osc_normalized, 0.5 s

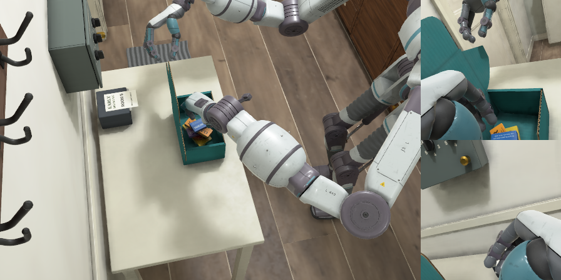R 791 -75 238, -5 78 -62, 100 6 0, 28, tips 22 33 153, 30 82 155, 6 83 154. L 675 119 135, -3 -17 -99, -71 70 -10, 40, tips 22 -26 153, 30 -87 155, 6 -87 155. Base. Camera 713 953 1331, -4 -53 -85, -100 6 1

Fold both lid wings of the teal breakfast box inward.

[0.000, 0.000, 0.000, 0.000, 0.000, 0.000, 0.52, 0.000, 0.000, 0.000, 0.000, 0.000, 0.000, 0.000, 0.000, 0.000, -0.090, 0.224, 0.291, -0.294, 0.071, 0.463, 0.63, 0.001, -0.036, -0.007, -0.003, 0.029, -0.006, 0.000, 0.028, -0.004, 0.000, 0.000, 0.000]
